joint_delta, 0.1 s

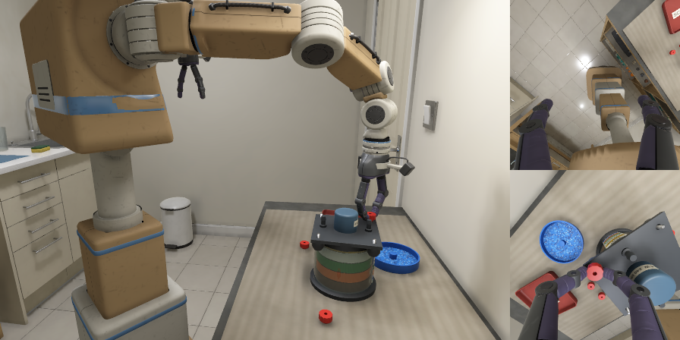R joints 92 50 -124 59 -61 17 -72, 420 -519 169, 0 1 -100, -100 8 0, 18, tips 0 -18 146, 0 17 147. L joints 127 13 -95 105 -83 36 -87, 327 117 443, 0 0 -100, 0 -100 0, 126, tips 0 75 146, 0 -74 147. Torso joints 672. Base. Camera -256 -869 467, 64 72 -25, 75 -67 -2

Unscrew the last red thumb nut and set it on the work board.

R518497481507500510223485t500512495i500481491 L509498501491495510492500 T494 B500500500
